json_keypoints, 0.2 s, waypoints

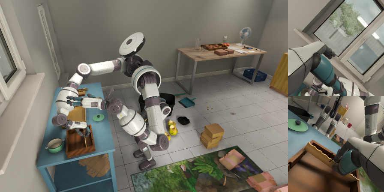R 627 216 74, -9 1 -100, -100 2 9, 0, tips 23 50 153, 30 67 155, 6 67 154. L 599 297 475, 47 -88 -10, -87 -44 -24, 119, tips 21 14 152, 30 -130 154, 6 -130 154. Base. Camera 577 1345 1078, -33 -79 -52, -92 38 1
{"right": {"points": [638.5, 214.7, 193.1, 637.1, 215.9, 72.6, 617.2, 216.4, 74.5], "thumb": [22.8, 49.8, 152.5], "index": [30.5, 66.9, 155.4], "middle": [6.1, 67.4, 153.9]}, "left": {"points": [542.5, 402.5, 487.0, 538.2, 266.8, 458.9, 658.9, 327.3, 491.9], "thumb": [21.4, 13.5, 151.9], "index": [29.9, -129.6, 153.6], "middle": [5.8, -130.1, 154.5]}, "base": [0.0, 0.0, 0.000]}

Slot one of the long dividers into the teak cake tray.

{"right": {"points": [637.9, 213.3, 173.1, 636.8, 215.1, 52.7, 616.9, 215.6, 54.5], "thumb": [26.9, 70.2, 144.7], "index": [29.4, 53.6, 150.2], "middle": [6.7, 60.7, 150.4]}, "left": {"points": [543.1, 402.6, 486.3, 538.8, 266.9, 458.3, 659.5, 327.4, 491.2]}, "base": [-0.1, 0.0, 0.000]}
